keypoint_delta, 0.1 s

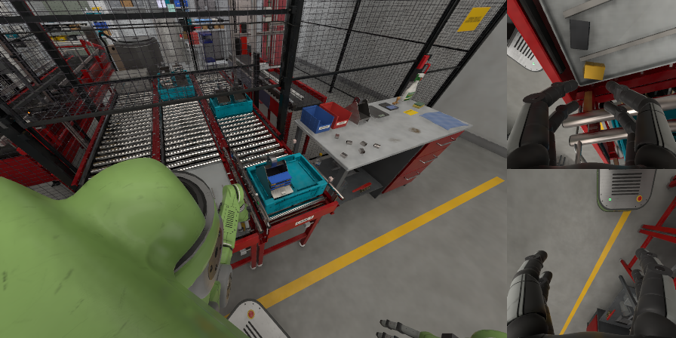R 434 686 -43, 0 100 0, -73 0 68, 126, tips 18 -74 147, 18 74 147, -18 74 147, -18 -74 147. L -41 807 406, 17 99 2, -7 0 100, 41, tips 18 29 147, 18 -28 146, -18 -28 146, -18 28 146. Base. Head 43 46. Camera 883, 0 72 70, 100 0 0

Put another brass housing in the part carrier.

R500500500 L499501499501500505502500496t500500500i500500500m500500500r500500500 B500500500
